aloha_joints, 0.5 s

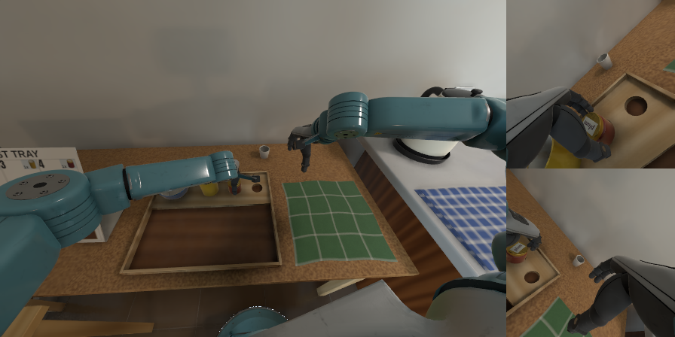R joints 106 67 -99 128 -126 73 -107, 490 -272 191, 0 0 -100, 100 -9 0, 83, tips 15 -2 124, 21 96 125, 4 95 125. L joints 88 1 -103 77 44 -62 79, 556 -77 54, 0 0 -100, -97 24 0, 66, tips 15 -6 125, 21 -87 125, 4 -87 125. Torso joints 257. Base. Head -18 47. Camera 164 -24 551, 65 -21 -73, -30 -95 0
[1.534, 0.020, -1.794, 1.336, 0.760, -1.086, 1.371, 0.69, 0.015, -0.006, 0.125, 0.021, -0.087, 0.125, 0.004, -0.087, 0.125, 1.851, 1.165, -1.733, 2.236, -2.192, 1.268, -1.867, 0.86, 0.015, -0.002, 0.124, 0.021, 0.096, 0.125, 0.004, 0.095, 0.125, 0.257, 0.000, 0.000, 0.000, -0.306, 0.821]

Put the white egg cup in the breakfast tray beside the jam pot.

[1.647, 0.105, -1.751, 1.502, 0.846, -1.173, 1.371, 0.68, 0.015, -0.007, 0.125, 0.021, -0.087, 0.125, 0.004, -0.087, 0.125, 1.803, 1.015, -1.739, 1.975, -2.188, 1.168, -1.940, 0.76, 0.015, 0.007, 0.125, 0.021, 0.090, 0.126, 0.004, 0.091, 0.125, 0.257, 0.000, 0.000, 0.000, -0.306, 0.821]
